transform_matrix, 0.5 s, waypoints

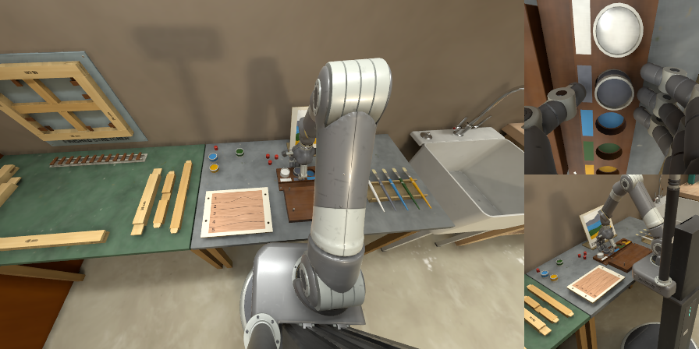R 564 -22 53, 0 -1 -100, 100 10 0, 62, tips 0 -43 176, 30 41 178, 0 42 178, -30 41 178. Base. Camera 14 158 777, 58 1 -81, 2 -100 0
matrix: -0.098 0.995 0.001 0.564 0.995 0.098 -0.005 -0.022 -0.005 0.001 -1.000 0.053; gripper: 0.062; thumb: 0.000 -0.043 0.176; index: 0.030 0.041 0.178; middle: 0.000 0.042 0.178; ring: -0.030 0.041 0.178
base: 0.000 0.000 0.000

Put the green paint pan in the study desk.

matrix: -0.098 0.995 0.001 0.597 0.995 0.098 -0.005 0.051 -0.005 0.001 -1.000 0.092; gripper: 0.068; thumb: 0.000 -0.046 0.176; index: 0.030 0.044 0.178; middle: 0.000 0.045 0.178; ring: -0.030 0.044 0.178
